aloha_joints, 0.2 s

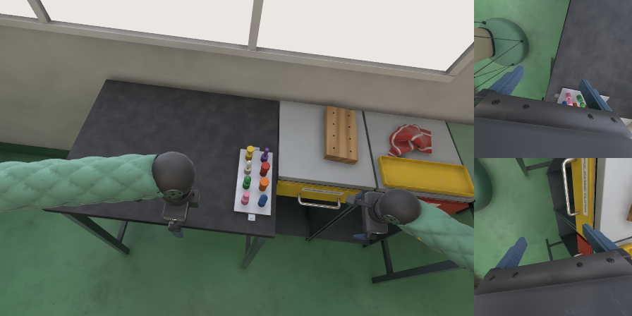R joints 76 70 -84 126 -108 81 -32, 641 -344 921, 19 0 -98, 98 0 19, 110. L joints 99 55 -95 133 96 -88 -13, 560 185 1040, 0 0 -100, 100 -1 0, 110. Torso joints 659. Base. Camera 338 76 1709, 51 -2 -86, 8 -99 7
[1.732, 0.962, -1.651, 2.318, 1.668, -1.543, -0.228, 1.00, 1.333, 1.221, -1.470, 2.206, -1.880, 1.410, -0.564, 1.00, 0.659, 0.000, 0.000, 0.000]

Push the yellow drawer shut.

[1.732, 0.962, -1.651, 2.317, 1.668, -1.543, -0.228, 1.00, 1.367, 1.276, -1.441, 2.215, -1.767, 1.481, -0.626, 1.00, 0.659, 0.000, 0.000, 0.000]
